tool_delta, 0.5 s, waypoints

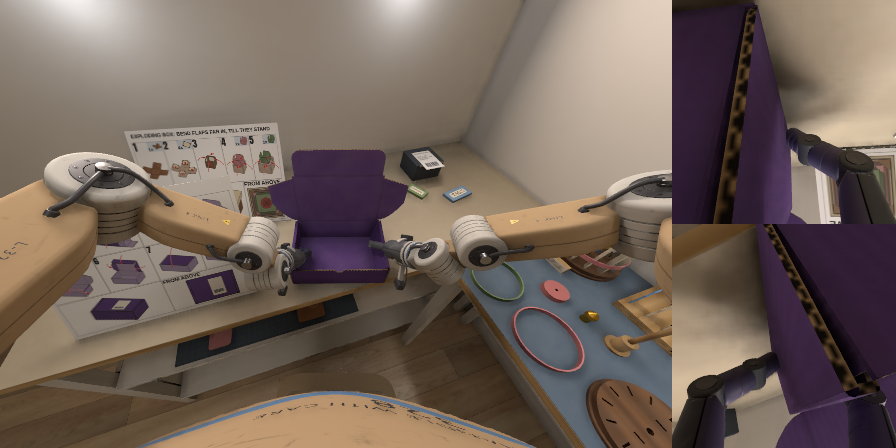R 129 525 375, -26 71 66, -94 -34 -1, 12, tips 0 -11 144, 0 18 144. L -116 545 374, 6 71 70, -100 2 6, 3, tips 0 8 144, 0 -12 145. Base. Head 0 49. Camera 1365, 0 75 66, 100 0 0

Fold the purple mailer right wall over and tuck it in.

R508501506514504488488t500504499i500485494 L505500504500500500497t500480489i500530483 B500500500
